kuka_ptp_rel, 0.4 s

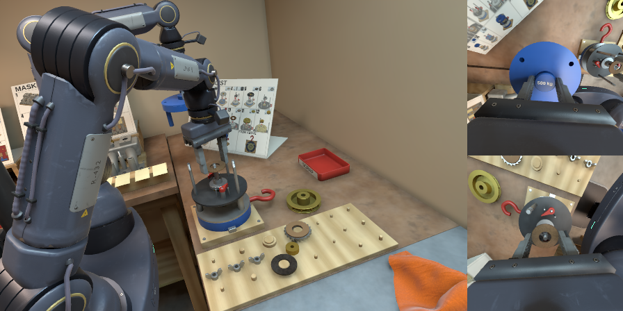R joints -36 39 15 86 -23 73 127, 384 87 183, 0 0 -100, -92 -38 0, 54. L joints -5 0 -10 87 -20 92 -5, 372 347 312, 0 0 -100, 0 -100 0, 43. Torso joints 459. Base. Camera 300 -563 525, 18 87 -45, 95 -28 -16

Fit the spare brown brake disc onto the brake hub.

R: PTP_REL {A1 0.69, A2 1.46, A3 0.01, A4 2.65, A5 -1.25, A6 -3.92, A7 1.42}
R: GRIP(44.1)
L: PTP_REL {A1 -0.02, A2 -0.03, A3 0.02, A4 -0.16, A5 0.00, A6 0.18, A7 -0.03}
L: GRIP(33.5)
SET_torso({t1 -1.0})
